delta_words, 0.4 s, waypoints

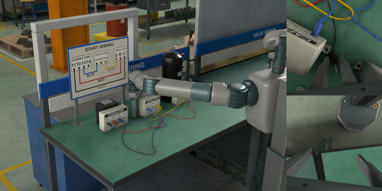R 818 810 2243, 0 100 0, -91 0 -42, 128. L -52 1042 2219, 0 100 0, -22 0 -98, 27. Base. Camera 1066, 0 38 92, 100 0 0

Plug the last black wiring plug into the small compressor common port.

R left 1 tipaway 0 L down 9 tipaway 0 B500500500
